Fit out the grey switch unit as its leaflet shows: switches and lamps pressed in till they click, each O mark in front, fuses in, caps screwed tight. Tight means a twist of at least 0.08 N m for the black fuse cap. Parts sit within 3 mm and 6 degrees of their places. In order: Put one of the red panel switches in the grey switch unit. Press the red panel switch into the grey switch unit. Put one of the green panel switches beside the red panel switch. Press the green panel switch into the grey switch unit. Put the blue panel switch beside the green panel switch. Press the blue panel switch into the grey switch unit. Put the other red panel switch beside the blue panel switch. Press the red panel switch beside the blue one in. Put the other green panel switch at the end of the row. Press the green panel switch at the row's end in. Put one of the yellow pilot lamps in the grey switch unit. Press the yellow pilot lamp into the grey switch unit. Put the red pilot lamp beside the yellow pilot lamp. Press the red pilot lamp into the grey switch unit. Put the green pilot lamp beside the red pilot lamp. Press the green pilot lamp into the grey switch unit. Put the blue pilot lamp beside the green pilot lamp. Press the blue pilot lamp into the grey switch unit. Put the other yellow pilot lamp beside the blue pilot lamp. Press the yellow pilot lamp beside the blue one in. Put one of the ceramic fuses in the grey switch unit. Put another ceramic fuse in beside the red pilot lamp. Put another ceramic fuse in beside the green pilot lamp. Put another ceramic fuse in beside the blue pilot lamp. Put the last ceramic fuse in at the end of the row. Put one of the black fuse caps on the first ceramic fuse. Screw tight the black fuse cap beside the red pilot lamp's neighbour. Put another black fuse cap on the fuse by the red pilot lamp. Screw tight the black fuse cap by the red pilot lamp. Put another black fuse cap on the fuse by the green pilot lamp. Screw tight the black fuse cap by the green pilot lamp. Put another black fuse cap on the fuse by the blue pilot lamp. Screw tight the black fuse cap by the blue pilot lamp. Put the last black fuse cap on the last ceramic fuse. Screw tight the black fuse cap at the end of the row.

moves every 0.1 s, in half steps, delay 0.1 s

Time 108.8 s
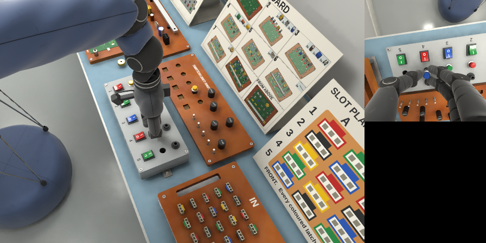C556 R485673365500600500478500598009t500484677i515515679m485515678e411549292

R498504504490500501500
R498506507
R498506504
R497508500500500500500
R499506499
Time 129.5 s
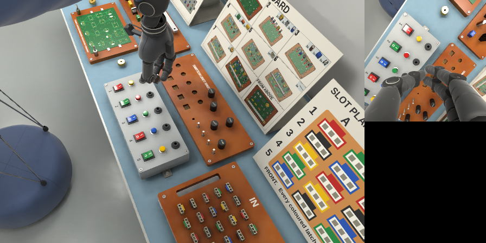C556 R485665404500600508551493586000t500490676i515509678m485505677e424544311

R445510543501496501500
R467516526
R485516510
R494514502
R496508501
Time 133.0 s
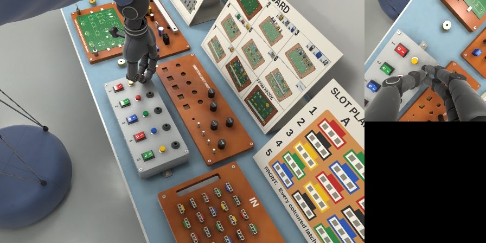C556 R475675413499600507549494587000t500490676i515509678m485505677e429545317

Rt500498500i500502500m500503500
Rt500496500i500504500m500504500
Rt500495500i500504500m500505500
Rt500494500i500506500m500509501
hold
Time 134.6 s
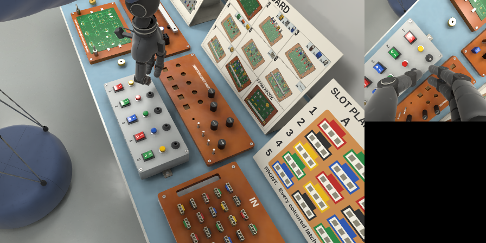C556 R483669406498600507533494594013t500482677i515517679m485517678e426543314

R576496435499430499500
R578496434500430497500
R578496434500430497500
R575500434499432499500
R570506438497436497500
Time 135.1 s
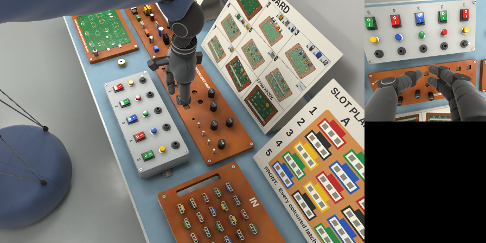C556 R504669388493600505470493595013t500482677i515517679m485517678e427540319

R554516452497452497500
R536526465499470499500
R518526481499486499500
R505522493
R499514501
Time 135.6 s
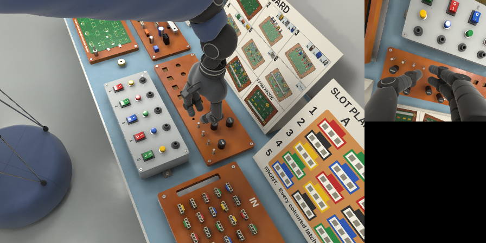C556 R517676376491600502437493577013t500482677i515517679m485517678e433540328

R497508503
hold
R497500500
R497500500
hold
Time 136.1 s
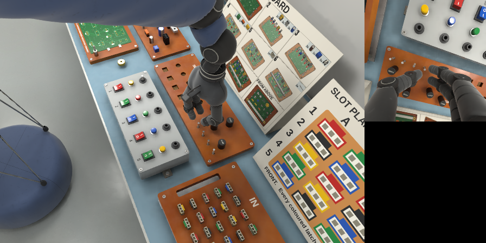C556 R517678376492600501437494577013t500482677i515517679m485517678e433540328

hold
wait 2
R499502501
R499510501
R499516501
R499518501
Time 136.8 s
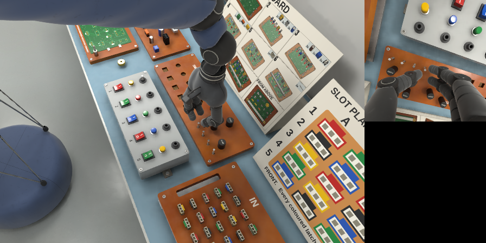C556 R518679376492600501437494577013t500482677i515517679m485517678e434541328

R499516501
R499514501
R499508501
R499502501
R497498500
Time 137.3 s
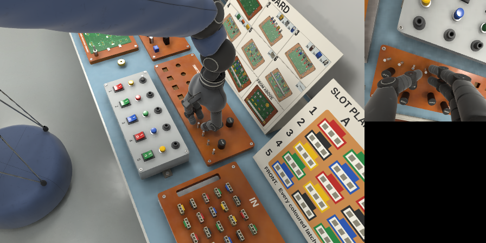C556 R518684376492600501437494577013t500482677i515517679m485517678e436544328

Rt500505500i500495500m500496500
Ri500494500
Rt500505500i500494500m500495500
Rt500505500i500494499m500495500
Rt500505500i500495499m500495500
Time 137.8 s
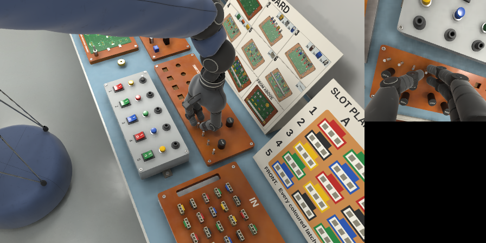C556 R518685376492600501437494577004t500486677i515512679m485513678e436544328

Rt500505500m500495500
Rt500502499i500498499m500500499
Rt500503498i500496498m500499499
hold
R499494501t500504499i500495499m500498500
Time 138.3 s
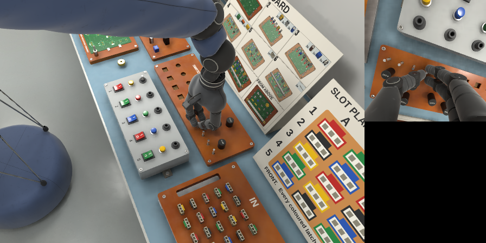C556 R518685376492600501437494577000t500490677i515509678m485509677e436544328

R499484501t500504499
R496468501
R493442504
R485422508
R462418523501504501500
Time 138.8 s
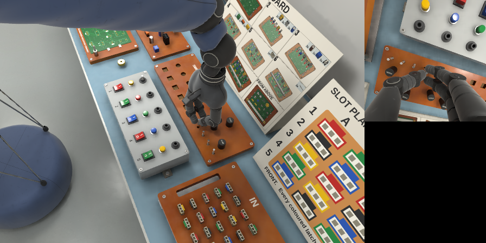C556 R518679376492600501437494577000t500491677i515509679m485507677e433541328

R438430539501508501500
R420456552499508501500
R410480558499506501500
R405496562500508503500
R407500561500508503500
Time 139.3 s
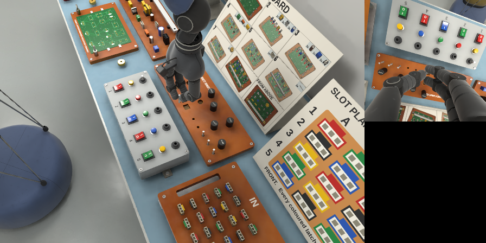C556 R501664387493600502441494581000t500491677i515509679m485507677e424533323

R416504553501506501500
R431508542501504501500
R454516527
R476518516
R490516506
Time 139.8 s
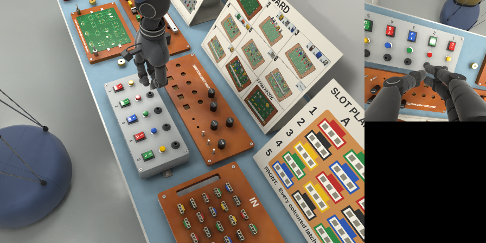C556 R483666399493600502445494583000t500491677i515509679m485507677e422533320

R496510501
R497504500
R496502501
R497500503
Rt500503499i500494498
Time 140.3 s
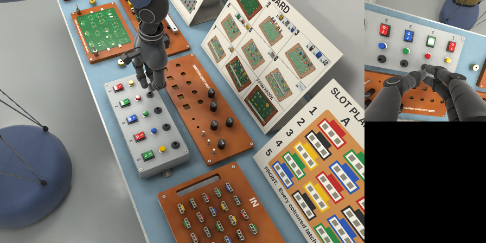C556 R481670400492600503445493583000t500491677i515509679m485507677e424535320

hold
R497496500
hold
hold
R499500501
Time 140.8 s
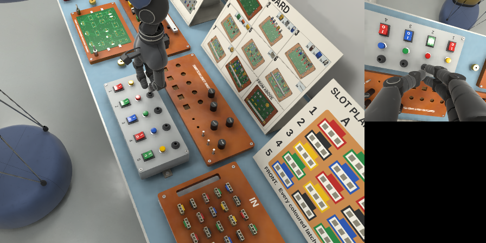C556 R482670400492600503445493583000t500490677i515508679m485507677e424535320

R499504501
R499506501
R497506500
R497506500
R497506500
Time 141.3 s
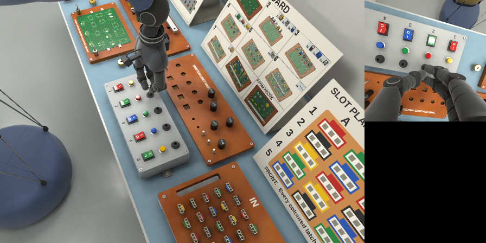C556 R482672400492600503445493583000t500490677i515508679m485507677e425536320

hold
R497500500
hold
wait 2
R497502503
R497508503
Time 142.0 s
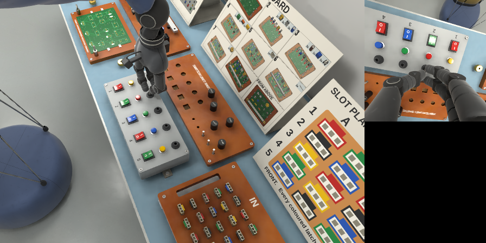C556 R482673399492600503445493583000t500490677i515508679m485507677e425536320

R497510500
R497508500t500502499i500496498
Rt500501500i500499500
Rt500499500i500501500m500501500
R499496501499502499500t500498500i500502500m500503500
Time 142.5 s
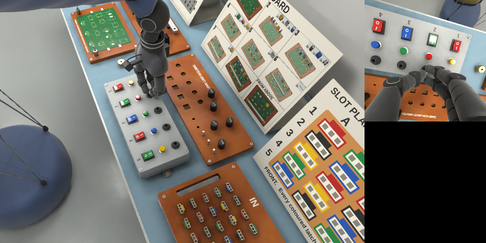C556 R482676400492600503445493583000t500490677i515509679m485507677e426537320

Rt500496500i500503500m500504500
R497498500500500500500t500496500i500504500m500505500
Rt500493499i500508499m500507500
Ri500506499
Rm500504501
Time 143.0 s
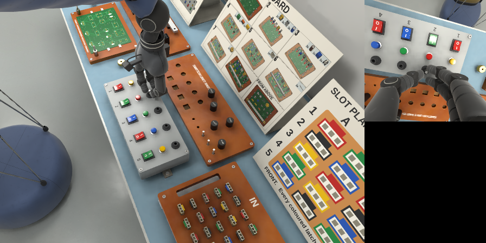C556 R482676400492600503446493584006t500485677i515514679m485512677e426537320

R497496503t500499500i500501500m500502501
hold
Rm500501500
hold
hold
R497484500i500499500
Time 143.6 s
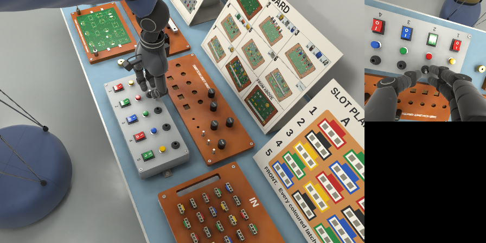C556 R482676400492600503446493584014t500481676i515517678m485517678e426537320

R500470497
R519466483500492500500m500499500
R543470464500484500500
R565480450500472500500
R577490440499462499500
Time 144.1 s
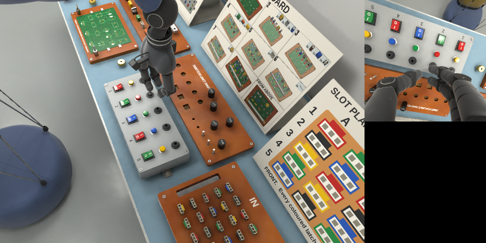C556 R488670394491600502439493579013t500481676i515517678m485516678e424535320

R582494436499458499500
R582496433499456499500
R581498434500456497500
R578504437500460497500
R566516447497468497500
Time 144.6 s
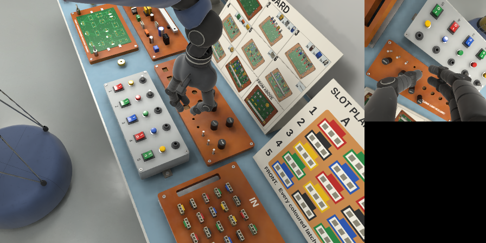C556 R511670377491600499414492550013t500481676i515517678m485516678e427532328

R548524460497476497500
R524528479
R506524492500496497500
R497516500
R496508501
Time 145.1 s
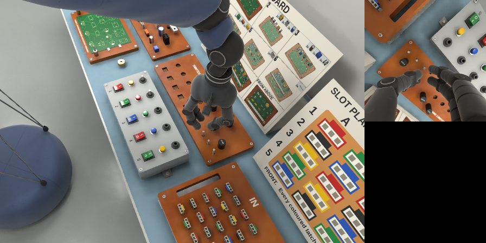C556 R520677370492600498407493536013t500481676i515517678m485516678e433536333

R497504503
R499502501
R497500500
hold
hold
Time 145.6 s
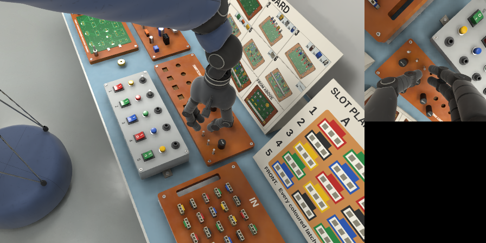C556 R520678370492600498407494537013t500481676i515517678m485516678e433537333

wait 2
R499504501
R500510500
R500516500
R499518501
R499518501
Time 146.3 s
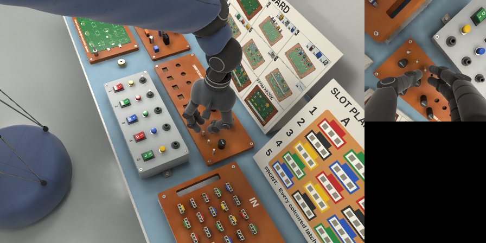C556 R520681370492600497407494537013t500481676i515517678m485516678e434538333

R499514501
R497508500
R497502500
hold
Rt500504500i500496500m500496500
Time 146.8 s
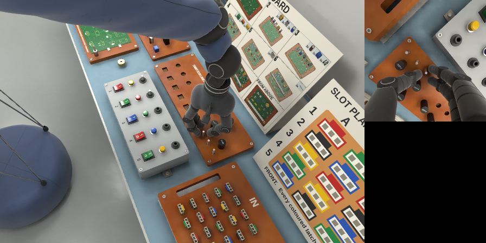C556 R521685370492600498407494537013t500481676i515517678m485516678e436540333

Ri500495500
Rt500505500i500495500m500495500
Rt500505500i500495500m500495500
Rt500504500i500495500m500495500
Rt500505500i500495500m500495500
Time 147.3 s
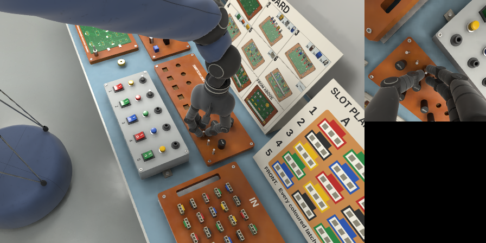C556 R521685370492600498407494537000t500488676i515511678m485510678e436540333

Rt500501499i500499499m500499499
Rt500502498i500498498m500500499
hold
Rt500504499i500496499m500498500
hold
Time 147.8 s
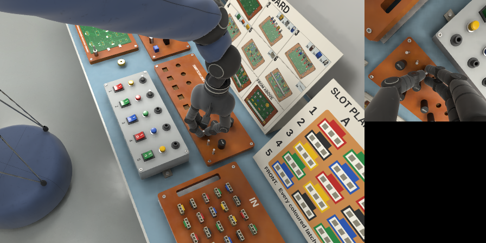C556 R521685370492600498407494537000t500489675i515509678m485508677e436540333

R497494503t500503500
R496484501i500496499
R496470501
R496448501
R491430505
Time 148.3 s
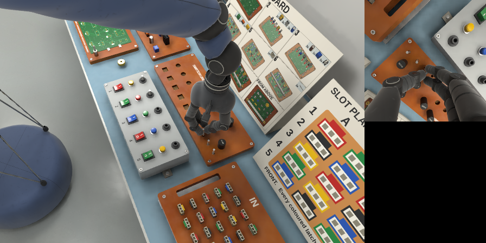C556 R520681370492600498407494537000t500490676i515509678m485506677e434539333

R469420517499504501500
R445426525499508501500
R424450538500510500500
R411476544500510500500i500496498
R408494547500510503500
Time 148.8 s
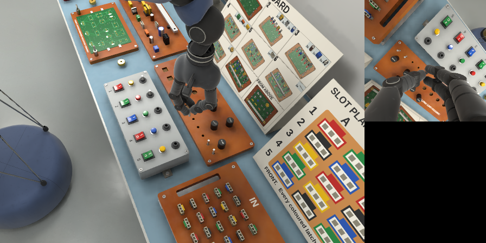C556 R508665376493600498409495542000t500490676i515509678m485506677e425529329

R409500545500508503500
R424506538500506503500
R441508530500504503500
R463514519
R483518507501502501500
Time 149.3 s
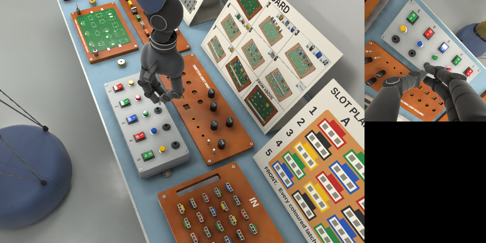C556 R489666386492600498412494547000t500490676i515509678m485506677e419527323

R494514502
R496508501
R497504503
hold
R497498500
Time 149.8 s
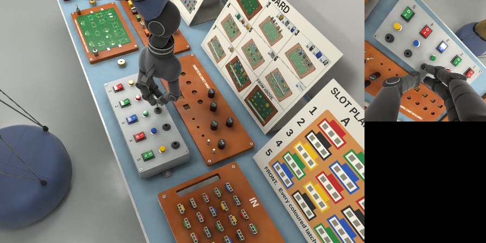C556 R488670386492600498412493548000t500490676i515509678m485506677e421529322

R497498500
hold
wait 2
R497498500499500496500
R496502498499500493500
R496506498
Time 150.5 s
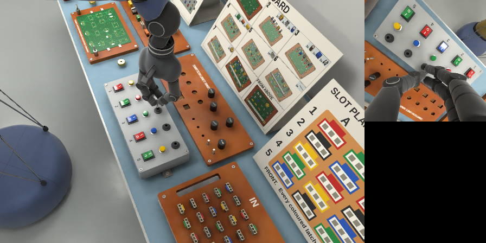C556 R488670386493600498412495548000t500490676i515509678m485506677e420530321

R497508500
R499508501
R497506500
R497502500
R496500501
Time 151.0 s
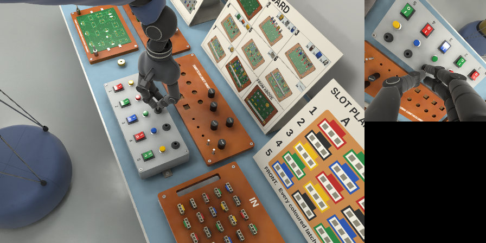C556 R488673386494600498412496548000t500490676i515509678m485506677e421531321

hold
hold
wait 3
R497500500
R497504500
R499508501
